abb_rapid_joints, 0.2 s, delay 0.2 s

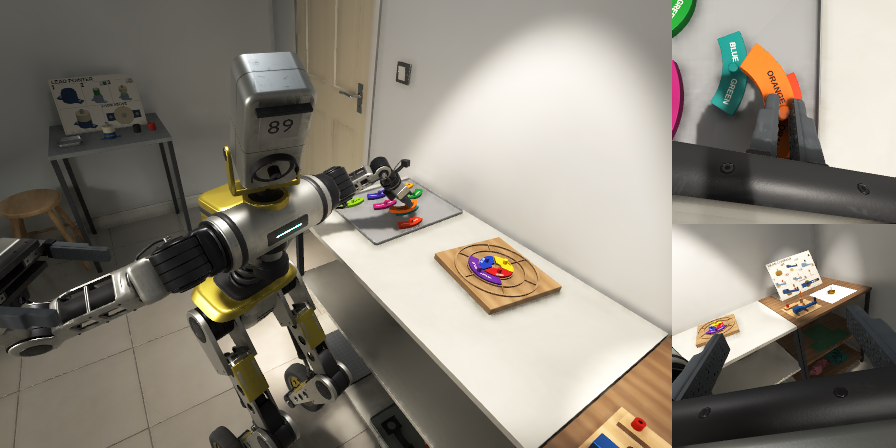R joints 128 130 -60 113 -25 85 -27, 162 -398 451, 73 68 -7, 68 -73 3, 110. L joints -47 13 88 128 -133 82 16, 51 628 93, 26 58 -77, 92 -40 0, 11. Torso joints 318. Base. Camera 639 -448 786, -55 63 -55, 74 67 3
T_ROB_R: MoveAbsJ [127.8,130.2,-59.8,113.3,-24.9,85.0,-26.9], vmax, fine, tool0;
T_ROB_R: g_MoveTo 110.0;
T_ROB_L: MoveAbsJ [-47.5,12.6,88.4,127.6,-132.8,82.3,16.4], vmax, fine, tool0;
T_ROB_L: g_MoveTo 11.0;
Set_torso [318.0];
Set_base [0.0,0.0,0.0];

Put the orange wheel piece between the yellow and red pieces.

T_ROB_R: MoveAbsJ [127.8,130.3,-59.9,113.4,-25.0,85.0,-27.0], vmax, fine, tool0;
T_ROB_L: MoveAbsJ [-41.1,29.6,71.7,125.7,-147.3,89.0,36.5], vmax, fine, tool0;
T_ROB_L: g_MoveTo 0.0;
Set_base [-0.1,-0.1,0.0];
